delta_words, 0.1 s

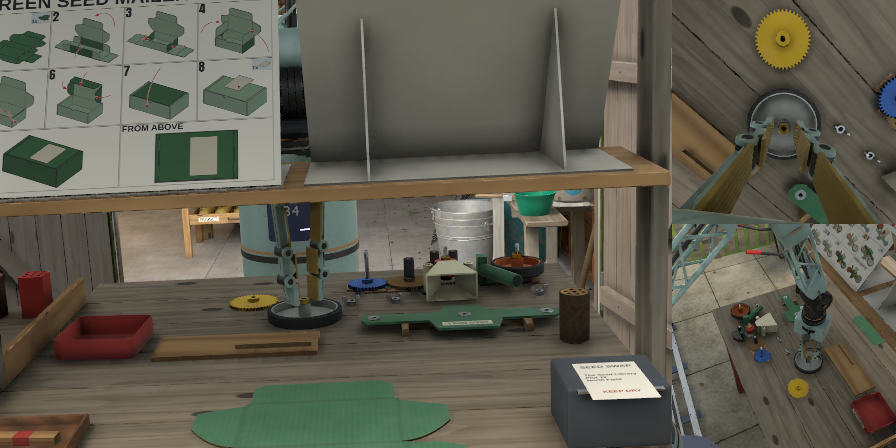R -81 458 1655, 0 100 0, 82 0 57, 34. Camera 1363, -1 21 98, 100 5 0

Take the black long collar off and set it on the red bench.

R right 6 up 34 away 6 cw 1
